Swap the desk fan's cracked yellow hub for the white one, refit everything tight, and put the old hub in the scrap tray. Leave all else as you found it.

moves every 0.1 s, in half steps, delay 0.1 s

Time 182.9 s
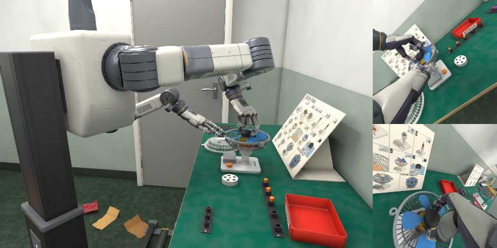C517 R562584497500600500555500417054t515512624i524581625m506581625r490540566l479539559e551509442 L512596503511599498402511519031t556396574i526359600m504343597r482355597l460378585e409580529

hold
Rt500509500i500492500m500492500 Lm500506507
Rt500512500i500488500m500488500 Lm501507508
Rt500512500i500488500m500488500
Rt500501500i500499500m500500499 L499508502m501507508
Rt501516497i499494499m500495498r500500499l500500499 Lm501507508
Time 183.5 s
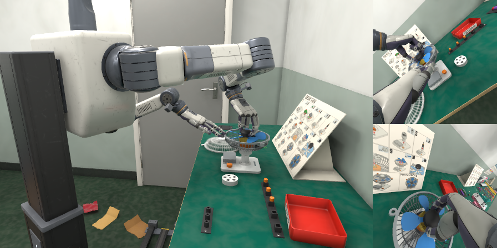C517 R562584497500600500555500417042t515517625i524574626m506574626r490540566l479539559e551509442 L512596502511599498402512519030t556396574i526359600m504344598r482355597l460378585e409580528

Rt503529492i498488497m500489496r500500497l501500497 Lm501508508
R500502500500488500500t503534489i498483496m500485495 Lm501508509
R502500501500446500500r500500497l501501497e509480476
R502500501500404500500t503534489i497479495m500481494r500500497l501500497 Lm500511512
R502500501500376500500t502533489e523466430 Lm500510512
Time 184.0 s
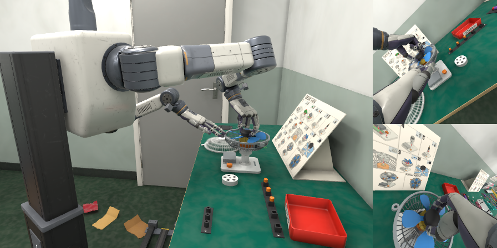C517 R561584497500600500570500429039t518521624i524575626m505574625r491540562l479539556e552508440 L512596503512599498403512519030t556396574i526359600m505344598r482355597l460378585e409580529

R504500501502372501500t497533489r500500497l500500498 Lm499509510
R505500504502368501500t494534489m501485495l500500498e524472400 Lm499510511
R502500505500384500500r499501497 Lm499511511
R499500502500424500500i498481495l500501498
Lm498511512
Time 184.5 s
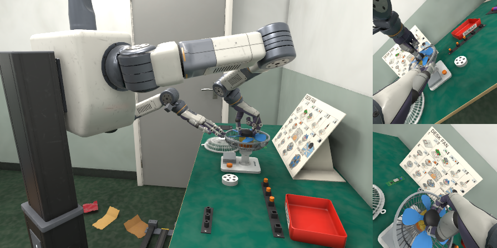C517 R562584497500600500598500518039t515520624i524574626m505573625r490540558l479539553e557502421 L512596502512599498403512519029t556396574i526359600m505345600r482355597l460378585e409580528

Lm498511512
Rm501483494r500501499l500501499 Lm498512512
hold
R502500501500484500500t501530491i497484496m501485495r500501499 L499504502
R502500501499446502500t501525494i497486497m500487496r500501499l500501500 L499486504m498512512
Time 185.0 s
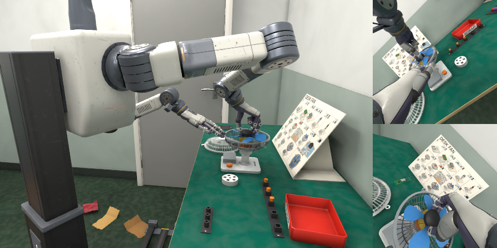C517 R561584497500600500596500527039t514520624i525573626m506574625r490542556l478541551e558502417 L512595502512599498403512519029t556396574i526359600m505346601r482355597l460378585e409580528

R502500501499410502500t501521495i497488497m500489497r500502499e507516417 L490470505
R500500500500390500500t501519495i498489497m500490497 L468462507
R500500500502390501500t501518496i498490498 L454472511m498507507
R500500500502406501500t501517497i498491499m501491498e497490450 L458496515499502504500m500496496
R500500500502420501500m501492498 L470520517499504502500m501493493
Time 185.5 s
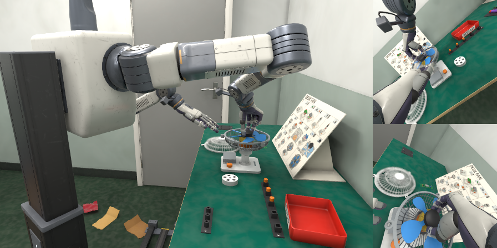C517 R562584497500600500550500586040t514519624i524574626m506574625r490543556l478542551e558503400 L505590504509600498402509519023t556396574i526359600m503357613r482355597l460378585e406578532

R500500500500430500500t501516497i498491498 L483532517499506502500m501493493
R500500500500436500500 L492538516500506500500m501493493
R502500501500438500500t501515497i499492498e501516496 L499540515500506500500
R502500501500440500500m501493498e504546489 L502544513500506500500
R500500500500438500500e505566487 L503546514500508500500
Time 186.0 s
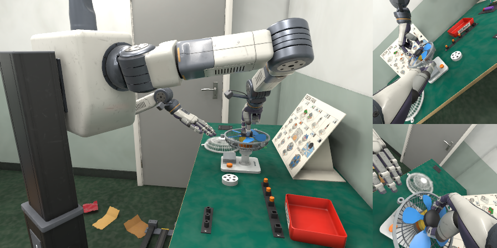C517 R562584497500600500505500600040t515518624i525573625m506573625r490543556l478542551e558501399 L503597507509600498403509524029t556396574i526359600m504347602r482355597l460378585e401579532

R500500500500428500500e505580498 L506554517500508500500e494500500
R500500500502416501500e503584516 L508562520500510500500e491504497
R500500500502404501500 L507562522500508500500
R500500500500394500500i498492499 L506560519500508500500
R500500500500386500500 L503546516500506500500
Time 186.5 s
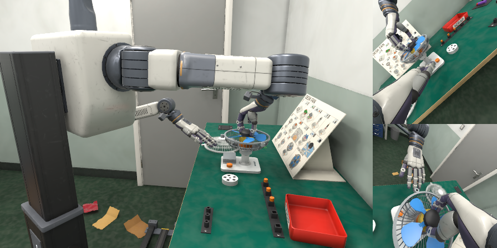C517 R562584497500600500445500583040t515519624i525574625m506574625r490543556l478542551e559518400 L505610512508600497405509530029t556396574i526359600m504347602r482355597l460378585e399580532

R500500500500384500500
R500500500500382500500e485508616
R500500500501382498500e480496620 L500500500
R500500500501382498500t500507499i499496499m500496499e474486623
R499500502499382497500t501500500i500501500m500499500 L500500500
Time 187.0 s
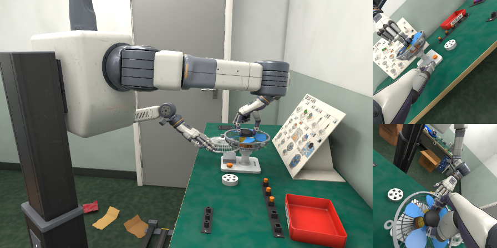C517 R562584497499600501400499496040t515518624i525574626m506574625r490543556l478542551e556522429 L505615513508600497406509532029t556396574i526359600m504347602r482355597l460378585e399580531

R499498502499428497500t500498500i500502500m500502500
R502500501497508497500t499496500i500504500m500505500
R505500498499582497500t499495500i500508500m500507500r500499502l500499501e525500432
R504500495498616499500i499506500r500496504l501498505
R501498496500622500500t500498500i499503500r500499505l500499503e529494381
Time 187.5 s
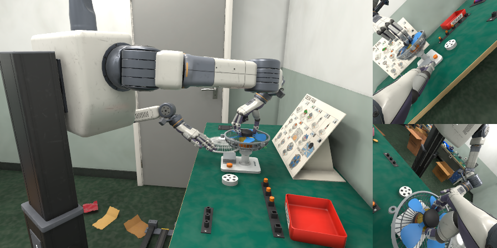C517 R562584498500600500400500496052t515513624i525580626m506580625r490543557l478541552e555522433 L505615513508600497406509532029t556396574i526359600m504347602r482355597l460378585e398580531

R501500498500622500500r500499503l501498504
R499500502500622500500t500501500r500501504l501498503e513484381
R499500502500624500500i500499500
R498498499503614499500r500501503l500500502e501466404
R499498497503600499500r500500502
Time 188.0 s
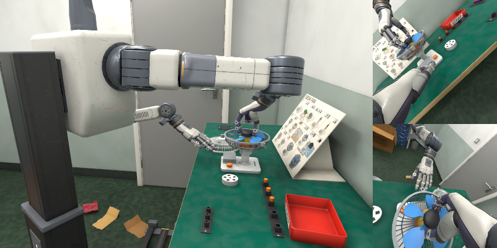C517 R562584497500600499448501585053t515513624i524581626m506581625r490542563l479538558e559518402 L505615513508600497406509532029t556396574i526359600m504347602r482355597l460378585e398580531

R498498499503588499500l500500501e497456454 Le500500500
R499500502500580500500l500500501
R499500502500576500500r500499501
R497500501502572501500e498492487
R498500499502574501500r500499501e500520487
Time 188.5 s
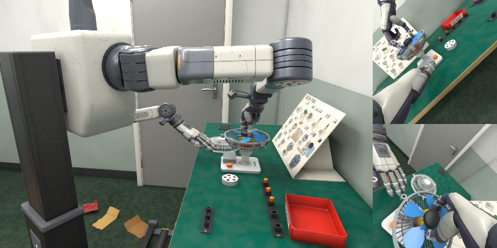C517 R562584497500600499504501600053t515513624i524581626m506581625r490541565l478539559e558511396 L505615513508600497406509532029t556396574i526359600m504347602r482355597l460378585e398580531

R498500499500582500500e499546496 Le500500500
R502500501500592500500e500560513
R501498503501602498500e501558532
R501498503501612498500
R501498503500618500500
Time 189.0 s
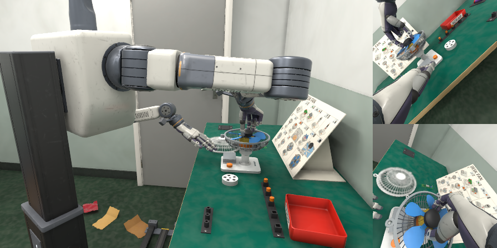C517 R562584497500600500574500567053t515513624i524581626m506581625r490540566l478539559e558521399 L505615513508600497406509532029t556396574i526359600m504347602r482355597l460378585e398580531

R501500503500620500500t500501500i500499500m500499500e499518602
R501502503498622499500t500507500i500493500m500492500
R500502500498622499500t500505500i499498500m500498500
R498500499498594499500t500505500i500495500m500495500
R498500499498552499500t501499500i500494500m500495500
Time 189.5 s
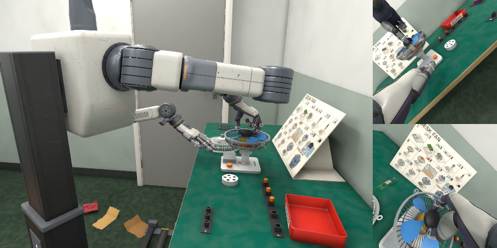C517 R562584497500600502599500486045t514516624i524577626m506577625r490540566l478539559e557526418 L505615513508600497406509532029t556396574i526359600m504347602r482355597l460378585e399580531

Rm500495500
R498500499497502501500t501504499i500499499m500499499
R498500499t501510499i499498499m500497499r500500498l501501499
Rt501514498i499495498m500495498r500500497l501501497
R498500499500490500500i499493499m500493498
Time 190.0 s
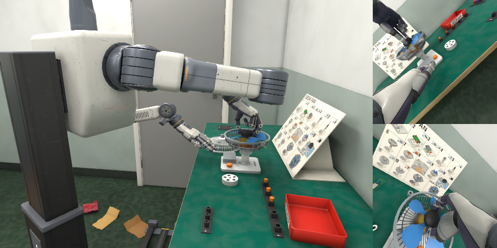C517 R562584497500600500596500473042t515518624i524574625m506576625r490540564l479539558e556528424 L505615513508600497406509532029t556396574i526359600m504347602r482355597l460378585e399580531

R501500498500454500500t500512498i499492499m500492498r500500497l501500497e510482461
R501500498500412500500r500500497
R501498498500386500500l500500498
R499500497500380500500r500500497l500500498
R498500499500378500500e503476399
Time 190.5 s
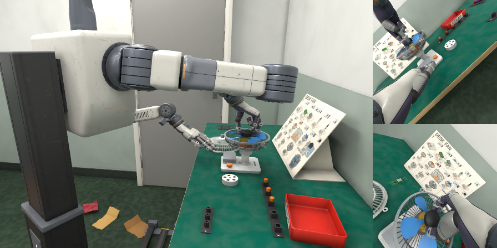C517 R562584497500600500593500536041t516518624i524573625m507575625r491540560l479540554e558524408 L505615513508600497406509532029t556396574i526359600m504347602r482355597l460378585e398580531

R498500499500382500500r499501497l500501498
R501500498502388501500
R501500498501398503500e496476452
R501500498501406503500t499512498r500501499l500501499
R501500498502414501500
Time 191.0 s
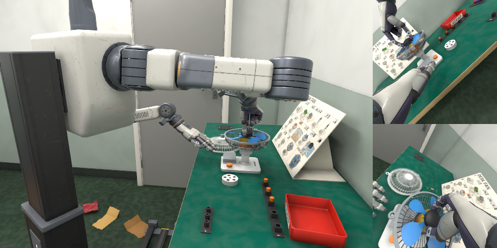C517 R561584497500600499539501592041t516518624i524573625m507575625r490541557l479541552e558520394 L505615513508600497406509532029t556396574i526359600m504347602r482355597l460378585e398580531

R503500499502418501500
R503500499502418501500r500501499
R502498501500416500500
R502498501500414500500e500542534
R502500501499404502500
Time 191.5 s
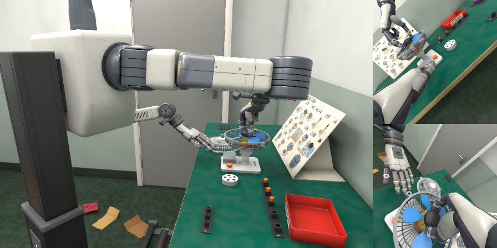C517 R561584497501600500467501595041t516518624i524573625m507575625r490542556l478541551e558521396 L505615513508600497406509532029t556396574i526359600m504347602r482355597l460378585e398580531

R502500501499392502500
R502500501499384502500
R501500503500378500500e494510617
R501500503499378502500
R501500503500378500500t498511498i500494499m500494499r500501499e482488632
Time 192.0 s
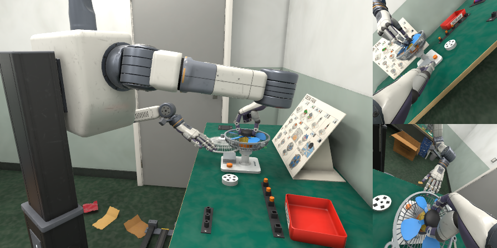C517 R562584497501600501409500542041t516518624i524573625m507575625r490542556l478541551e558527412 L505615513508600497406509532029t556396574i526359600m504347602r482355597l460378585e398580531

R499500502498378499500t499505499i500497499m500497499
R499498502498380499500t500499500i500501500m500501500r500499500
R499498502497440501500t500497500i499503500m500502500r500499500
R499498502497522501500t500496500i500505500m500505500e504500489
R503500499498592499500t499495500i500507500m500505500r500500503l500499502
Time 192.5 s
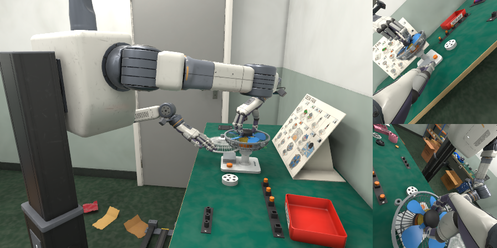C517 R561584498499600501405500467045t516516624i524576625m507576625r490542556l478541551e553525437 L505615513508600497406509532029t556396574i526359600m504347602r482355597l460378585e399580531

R501500496498616499500t499497500i500505500r500499504l500499503e528504393
R501500496500622500500t499499500i500502500r500499507
R498498499499622502500l501499505e518494375
R497498501502622501500r500499504
R497498501502622501500r500500502l501499504
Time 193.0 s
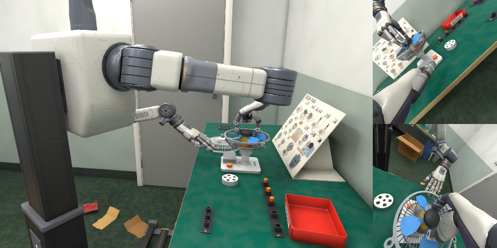C517 R562584497501600499422501563053t515513624i524581625m507581625r490540564l479540557e558525409 L505615513508600497406509532029t556396574i526359600m504347602r482355597l460378585e398581531

R498498499502614501500r500500502l500500502e499478408
R498500499501602503500
R497498501502592501500l500500501
R497500501502584501500
R497500501500582500500r500500501
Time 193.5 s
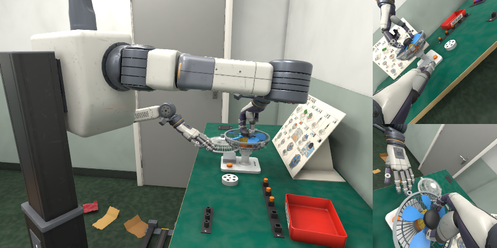C517 R562584497500600500492500600053t515513624i524581625m507581625r490540565l479539559e558520394 L505615513508600497406509532029t556396574i526359600m504347602r482355597l460378585e398580531

R498502499500582500500e497514490
R500500500500590500500e496542501
R502500501500598500500
R504498501500606500500
R503498503501614498500
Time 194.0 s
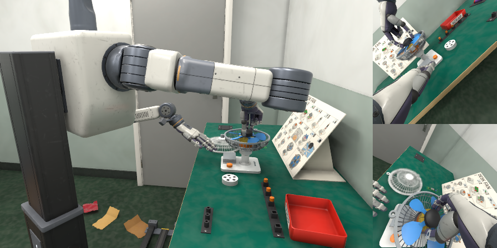C517 R561584497499600500561501580053t515513624i524581625m507581625r490540566l479539560e557526395 L505615513508600497406509532029t556396574i526359600m504347602r482355597l460378585e399580531

R501500503501620498500
R499500502498622499500t500501500i500499500m500499500e498524604
R502500501498622499500t500507500i500492500m500493500
R502500501498620499500t500505500i499498500m500498500r500500499l500500499e486516614
R497502501498594499500t500505500i500495500m500495500r499500500l500499500
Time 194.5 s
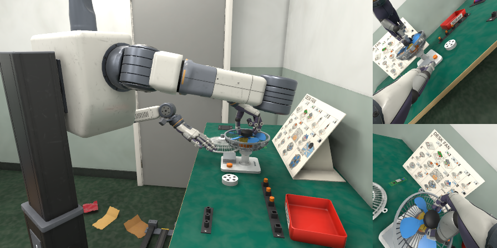C517 R562584497500600501600500506046t515516624i524577625m507577625r490540566l479539560e557531412 L505615513508600497406509532029t556396574i526359600m504347602r482355597l460378585e399581531

R497500501498554499500t500498500i500495500m500495500l500499500
Rt500498500i500495500
Rt500501500i499500500m500499500
Rt501508499i500500499m499499499r500500499l500501499
R498500499497490501500t501513498i500497499m499497498r501500497l501501498
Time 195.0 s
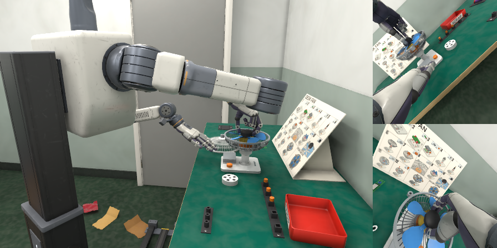C517 R562584497500600501596500473044t515516624i524574626m507575626r490540566l478538560e555533423 L505615513508600497406509532029t556396574i526359600m504347602r482355597l460378585e399580531

R500500500497452501500t501514498i500494499m499494498l501501497
R503500499500412500500m500493498r500500497
R501498496502388501500i499493499m500492498r500500497l501500498e516472397
R501498496502380501500t500512498r500500497l500500498
R501498498500378500500t499512498m500493499r500500497l500500498
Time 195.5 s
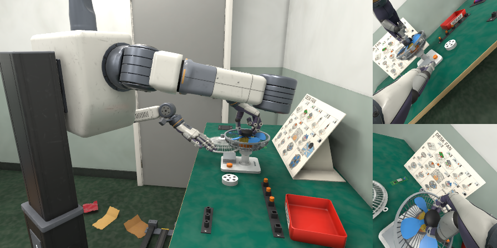C517 R562584497499600500593501536040t517519624i524574625m506575625r490540561l479540556e558529407 L505615513508600497406509532029t556396574i526359600m504347602r482355597l460378585e398581531

R500500500500380500500t498512498m500494499r500500497l500500498
R500498500502390501500e497474427
R501500498502396501500t498512498r500501497l500501498e498466452
R501500498502404501500
R503500499502410501500
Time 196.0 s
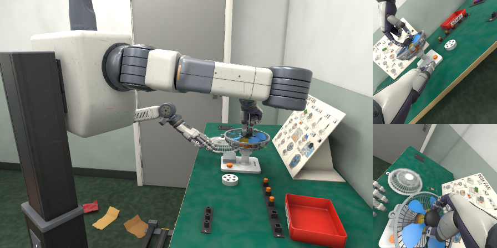C517 R561584497500600499539501592040t516519624i524574625m506575625r490541558l479540553e557524394 L505615513508600497406509532029t556396574i526359600m504347602r482355597l460378585e398580531

R503498499502414501500t498512498r499501499l500501499
R504498499502414501500
R504498501501414503500e504508531
R504500501501410503500r500502499l500501499
R502498501500398500500
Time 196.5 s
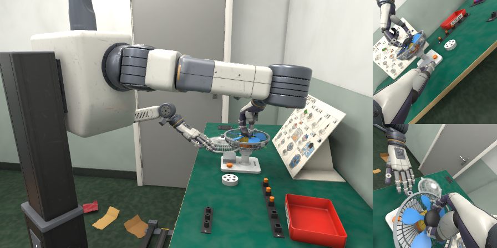C517 R561584497500600500464500593040t516519624i524574625m506575625r490542556l478542551e558524397 L505615513508600497406509532029t556396574i526359600m504347602r482355597l460378585e399580531

R501500503500386500500e502516592
R501498503499378502500
R501498503499378502500
R501498503499378502500
R501498503500378500500t498509499i499496500m501495499e478494626
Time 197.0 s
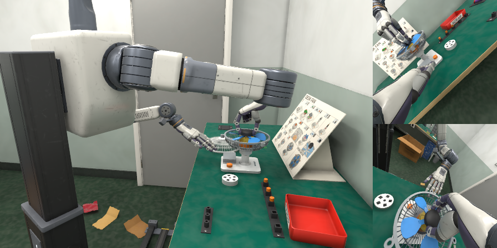C517 R562584497500600500407500536040t515519624i524574625m506575625r490543556l478542551e558527414 L505615513508600497406509532029t556396574i526359600m504347602r482355597l460378585e399580531

R499498504500376500500t499503500i500498500m500498500
R499498504498392499500t500499500i500501500m500501500
R499500504497464501500t500497500i500503500m499503500
R499500502497546501500t500495500i500505500m500505500e510500465
R501500496498602499500t499495500i500506500m500505500r500498504l501498503
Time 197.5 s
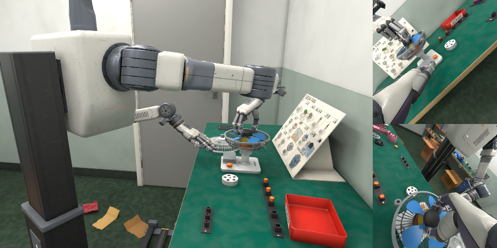C517 R562584498500600500402500479047t516515624i524577625m506578626r490543556l478542551e554526434 L505615514508600497406509532029t556396574i526359600m504347602r482355597l460378585e399581531

R500498494500618500500t499497500r500499503l501497504
R499498497500622500500i500502500r500498507l500499504e522502376
R497498501501622503500r500499504l500499502
R497498501501622503500r500500504l500500502
R498500499502620501500r500500502e503480393
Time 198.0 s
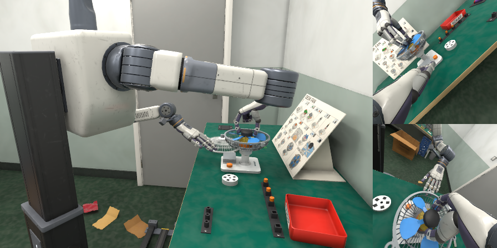C517 R562584497501600499420501559054t515512624i524581625m506581626r490541562l478540555e558526413 L505615513508600497406509532029t556396574i526359600m504347602r482355597l460378585e398580531

R500500500502612501500r500500502l500500502
R498498499502598501500r500500502
R497498501502590501500r500500502l500500502
R497500501500586500500r500499501
R497502501500584500500r500499501l501500501e497502484
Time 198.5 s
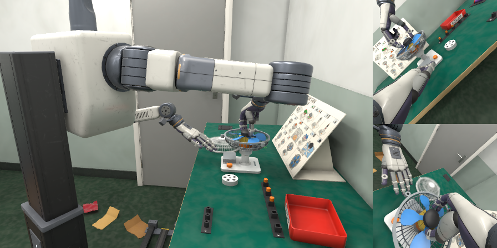C517 R562584497500600500497501600054t515512624i524581625m506581626r490541566l478540558e558521393 L505615513508600497406509532029t556396574i526359600m504347602r482355597l460378585e399581531

R497500501500588500500l501500501e496528494
R500500500502596501500e494554506
R502500501502604501500l500499501
R504500501500612500500
R503498503498618499500
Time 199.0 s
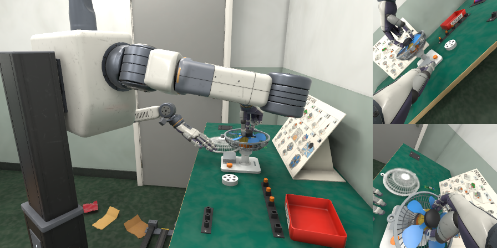C517 R561584497499600500568500574054t515512624i524581625m506581626r490540566l478539560e557529396 L505615513508600497406509532029t556396574i526359600m504347602r482355597l460378585e398580531

R501500503498620499500e500524600
R499500502498622499500t500507500i500493500m500493500e496516609
R500500500499622497500t500503500i499499500m500498500
R500500500498612499500t501507499i499497500m500496499r500500498l501501498
R500502500496574499500t500504500i500495500m500494500r500501500l501500500
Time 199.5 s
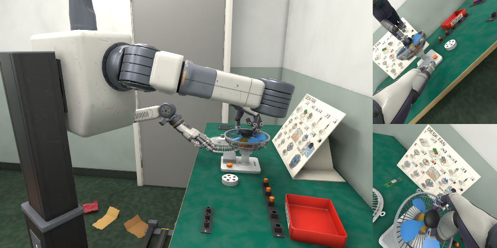C517 R562583497500600502600500496047t515516624i524578625m506578626r490540566l478539560e556533414 L505615513508600497406509532029t556396574i526359600m504347602r482355597l460378585e399580531

R500502500496534501500t500504500i500495500m500495500r500500501e494502534
Rt500498500i500495500m500501500r500500501l500500501
Rt501503500i500499500m500499499
R498500499t501509499i500498500m500496499r500500498l500501498
R500500500500472500500t501515498i499495499m500493499r500500497
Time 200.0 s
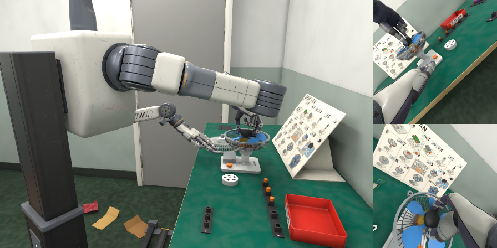C517 R562584497500600500596500473043t515517624i524574626m506576625r490540566l479539560e555535423 L505615513508600497406509532029t556396574i526359600m504347602r482355597l460378585e399581531

R500500500500432500500r500500497l501500497
R501500498500396500500t500513498i499492499m500492498r500500497l501500498
R501500498502382501500r500500497l500500498e514470392
R501500498502380501500r500500497l500500498
R500500500502378501500i499494499r500500497l500500498
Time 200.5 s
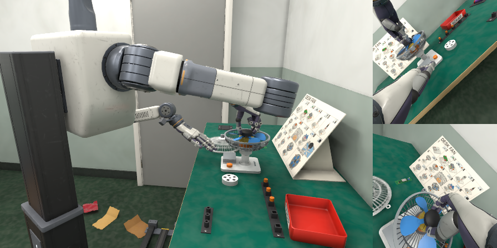C517 R562584497500600500593500536040t516518624i524574626m506574625r490540562l479540556e557532409 L505615513508600497406509532029t556396574i526359600m504347602r482355597l460378585e398580531

R500500500500384500500
R500500500502392501500r500501497l500501498e499468440
R501500498502402501500
R503500499502408501500
R502500501502412501500r499501498l500501498
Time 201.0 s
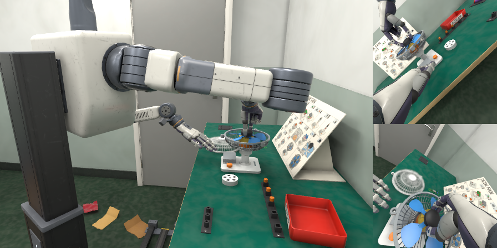C517 R561584497500600500524500597041t516519624i523574626m506575625r491541558l479541553e557525392 L505615513508600497406509532029t556396574i526359600m504347602r482355597l460378585e398581531

R502500501501412503500
R502500501499412502500
R502500501499408502500t499514497r500502499e505506544
R502500501500400500500
R502500501500390500500
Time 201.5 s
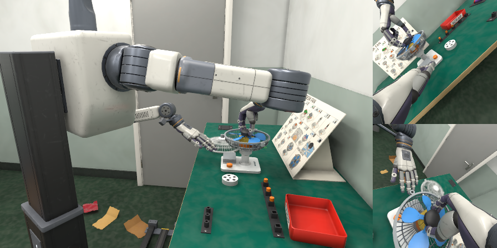C517 R562584497500600500454500589040t516519624i523574626m506575625r490543556l478542551e558526398 L505615513508600497406509532029t556396574i526359600m504347602r482355597l460378585e399580531

R501500503500382500500
R501498503499378502500e494508621
R499498502499378502500
R499498502498378499500t498512498m500494499
R499500502498378499500t499505499i500497499m500497499e473486622
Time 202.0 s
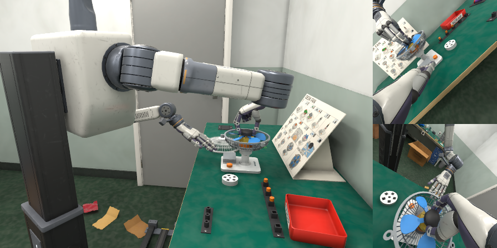C517 R562584497500600501401500514040t516519624i523574626m506575625r490543556l478542551e556528423 L505615513508600497406509532029t556396574i526359600m504347602r482355597l460378585e399580531

R499498502498380499500t500499500i500501500m500501500
R499498502497440501500t500498500i500503500m500503500
R499500502497522501500t500496500i500505500m500504500
R501500498498592499500t499495500i500506500m500505500r500499502l500499502
R501500496498616499500r500498506l501498505e527508391
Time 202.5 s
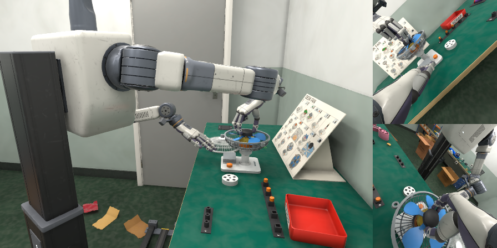C517 R562584498500600501402500481048t516515624i524579626m506578625r490543556l478542551e553527435 L505615514508600497406509532029t556396574i526359600m504347602r482355597l460378585e399580531

R499498496500622500500t499498500i500502500r500499504l500499504
R498498499499622502500r500497504
R497498501499622502500i500499500r500498504l500500502e509492376
R500498500500622500500
R500500500502614501500
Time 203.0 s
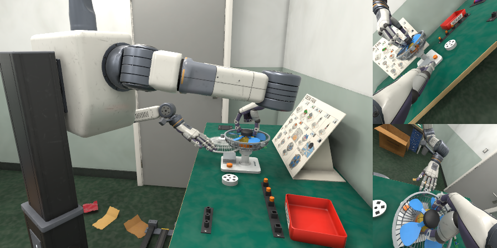C517 R562583497500600499428501570054t515512624i524581626m506581625r490539563l478540556e558528409 L505615513508600497406509532029t556396574i526359600m504347602r482355597l460378585e398580531

R498500499502604501500r500500502l500500502
R497500501502592501500
R497498501502588501500r500501501e498476465
R497500501500584500500r500501501l501500501e497492478
R498500499500586500500e497510490
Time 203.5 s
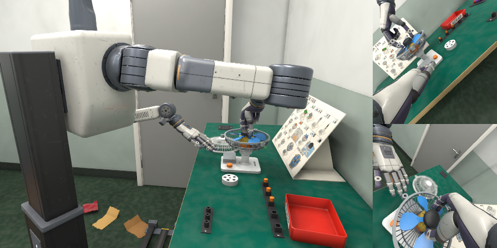C517 R562583497500600500500500600053t515512624i524581626m506581625r490540565l478540558e557523393 L505615513508600497406509532029t556396574i526359600m504347602r482355597l460378585e398580531

R500500500500588500500
R502500501502594501500l500499501
R501498503500602500500
R501500503500612500500
R501500503498620499500
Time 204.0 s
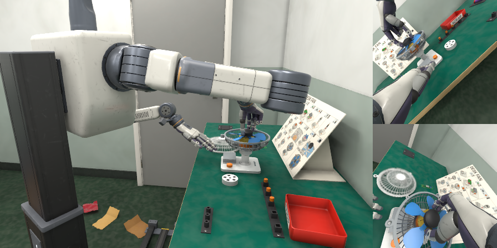C517 R561583497499600500574501567053t515512624i524581626m506581625r490540566l479539560e557528398 L505615513508600497406509532029t556396574i526359600m504347602r482355597l460378585e399580531

R501500503499622497500t500501500i500499500m500499500
R502500501498622499500t500507500i500493500m500492500e490530609
R500502500498620499500t500505500i500498500m500498500r500500499l500500499
R498500499498594499500t500505500i500495500m500495500r499500500l501500500
R498502499498554499500t500499500i500494500m500495500r499500500
